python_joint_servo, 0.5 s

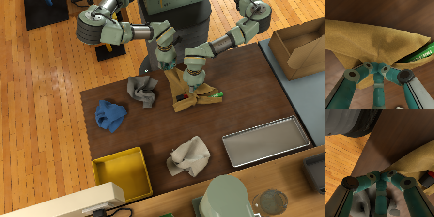R joints 118 28 -120 135 118 -73 118, 342 -120 884, 0 0 -100, 100 0 0, 0, tips 0 -7 147, 7 5 148, -3 5 147. L joints 97 7 -99 90 126 -98 21, 478 -35 867, 0 0 -100, 2 100 0, 0, tips 0 3 148, 6 -5 148, -5 -5 147. Torso joints 281. Base. Camera 1037 -252 1953, -42 5 -91, 27 96 -7
right.servo_j([2.064, 0.496, -2.101, 2.354, 2.053, -1.274, 2.064])
right.gripper.move(0.000)
right.move_thumb(0.000, -0.007, 0.147)
right.move_index(0.007, 0.005, 0.148)
right.move_middle(-0.003, 0.005, 0.147)
left.servo_j([1.684, 0.127, -1.731, 1.576, 2.197, -1.712, 0.360])
left.gripper.move(0.000)
left.move_thumb(0.000, 0.003, 0.148)
left.move_index(0.006, -0.005, 0.148)
left.move_middle(-0.005, -0.005, 0.147)
torso.move(0.281)
base.move(0.000, 0.000, 0.000)

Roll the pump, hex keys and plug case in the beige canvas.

right.gripper.move(0.032)
right.move_thumb(0.000, 0.018, 0.131)
right.move_index(-0.024, -0.013, 0.123)
right.move_middle(0.023, -0.014, 0.122)
left.servo_j([1.696, 0.134, -1.730, 1.584, 2.211, -1.718, 0.362])
left.move_thumb(0.000, 0.001, 0.145)
left.move_index(0.000, -0.001, 0.144)
left.move_middle(0.000, 0.000, 0.145)
